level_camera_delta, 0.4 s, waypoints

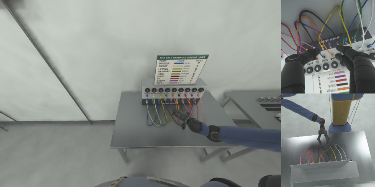R 340 698 491, 3 61 79, -94 -25 23, 47, tips 0 -35 177, 15 34 178, -15 34 178. Base. Camera 1745, 0 68 73, 100 1 0

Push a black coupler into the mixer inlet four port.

R508486433501500500503t500499500i500502500m500502500 B500500500
